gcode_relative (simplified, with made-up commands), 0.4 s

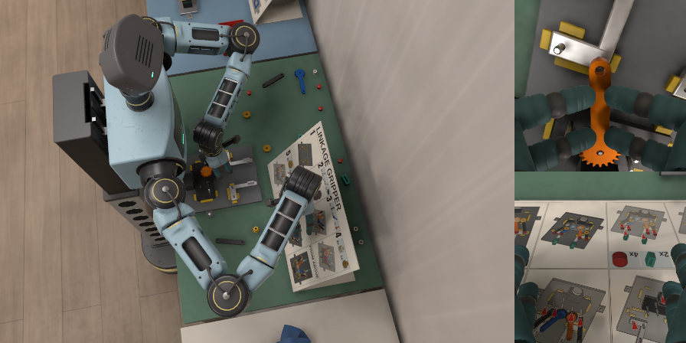R 402 -274 180, 0 0 -100, 0 100 0, 112, tips 19 -66 131, 19 66 131, -19 66 131, -19 -66 131. L 200 -40 37, 3 -2 -100, 33 -94 3, 5, tips 19 10 109, 19 -11 108, -19 -11 108, -19 11 108. Base. Camera 245 -604 1371, 5 36 -93, 98 -18 -2

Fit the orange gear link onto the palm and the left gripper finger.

T2 G91 G1 X0.4 Y0.5 Z-2.1 A0.0 B0.0 C0.0 S0.0
